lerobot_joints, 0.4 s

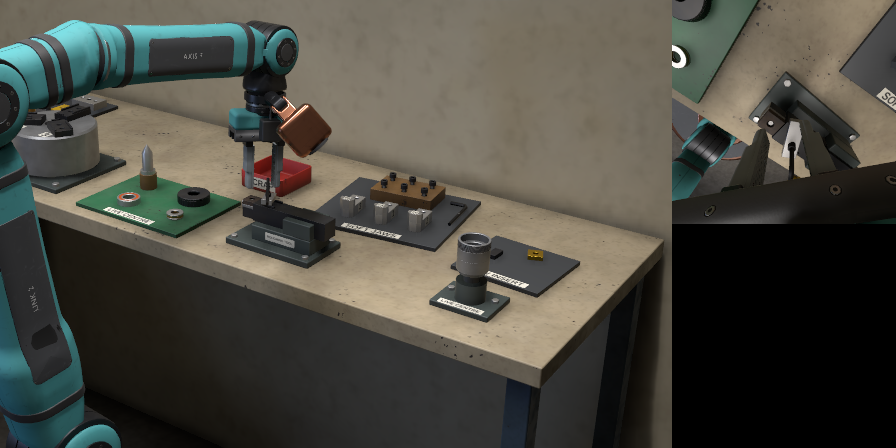R joints -27 -14 113 -3 87 120, 450 189 963, -7 -9 -99, 100 -5 -6, 35. Base. Camera -114 -1484 1679, 35 84 -41, 93 -38 2
{"j1.pos": -27.3, "j2.pos": -13.5, "j3.pos": 112.7, "j4.pos": -2.8, "j5.pos": 86.6, "j6.pos": 120.5, "grip.pos": 32, "forward.pos": 0.0, "left.pos": 0.0, "turn_left.pos": 0.0}

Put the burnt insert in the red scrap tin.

{"j1.pos": -28.3, "j2.pos": -16.7, "j3.pos": 115.0, "j4.pos": -1.0, "j5.pos": 82.5, "j6.pos": 89.6, "grip.pos": 32, "forward.pos": 0.1, "left.pos": -0.1, "turn_left.pos": 0.0}
